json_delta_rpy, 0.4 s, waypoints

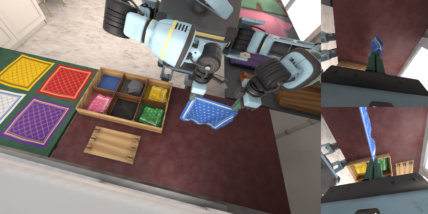R 398 60 291, -1 2 -100, 100 0 -1, 2. L 398 250 286, 0 -1 -100, 100 2 0, 2. Base. Camera 788 -37 793, -51 -4 -86, -22 97 9

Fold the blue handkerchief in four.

{"right": {"position": {"x": 0.5, "y": -1.6, "z": -0.2}, "rotation": {"roll": -0.2, "pitch": 0.0, "yaw": 0.0}, "grip": 0.00}, "left": {"position": {"x": 0.2, "y": 1.3, "z": 0.0}, "rotation": {"roll": 0.3, "pitch": 0.0, "yaw": 0.0}, "grip": 0.05}, "base": {"forward": 0.0, "left": -0.1, "turn_left": 0.0}}
